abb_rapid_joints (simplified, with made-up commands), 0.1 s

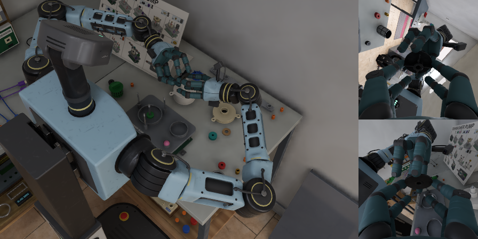R joints 52 51 -52 106 -40 66 -130, 399 -34 287, -28 93 -22, 86 15 -49, 48, tips 19 -31 131, 19 33 131, -19 23 130, -19 -23 130. L joints 86 54 -91 113 -17 43 -53, 391 -16 313, -20 -96 -19, 44 -27 86, 48, tips 19 32 131, 19 -32 131, -19 -22 129, -19 21 129. Torso joints 748. Base. Camera -216 -598 1230, 43 41 -81, 69 -72 0
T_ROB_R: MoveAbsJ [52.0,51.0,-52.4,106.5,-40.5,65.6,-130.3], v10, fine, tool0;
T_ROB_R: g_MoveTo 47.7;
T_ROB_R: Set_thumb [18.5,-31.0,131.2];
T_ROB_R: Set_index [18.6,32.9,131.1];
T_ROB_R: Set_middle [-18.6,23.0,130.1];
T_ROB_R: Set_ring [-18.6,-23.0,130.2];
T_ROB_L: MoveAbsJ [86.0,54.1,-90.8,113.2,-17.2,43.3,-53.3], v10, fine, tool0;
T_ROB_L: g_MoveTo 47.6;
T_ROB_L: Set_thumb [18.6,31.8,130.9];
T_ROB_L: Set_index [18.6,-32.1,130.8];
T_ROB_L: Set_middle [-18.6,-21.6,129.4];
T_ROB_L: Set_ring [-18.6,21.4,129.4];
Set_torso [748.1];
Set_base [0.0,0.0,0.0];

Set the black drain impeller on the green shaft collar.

T_ROB_R: g_MoveTo 33.1;
T_ROB_R: Set_thumb [18.5,-29.5,130.6];
T_ROB_R: Set_index [18.6,30.3,130.6];
T_ROB_R: Set_middle [-18.6,23.7,130.1];
T_ROB_R: Set_ring [-18.6,-24.6,130.5];
T_ROB_L: g_MoveTo 32.6;
T_ROB_L: Set_thumb [18.6,23.8,130.0];
T_ROB_L: Set_index [18.6,-22.2,129.8];
T_ROB_L: Set_middle [-18.6,-21.9,129.7];
T_ROB_L: Set_ring [-18.6,21.7,129.7];
Set_base [-0.2,0.2,0.0];
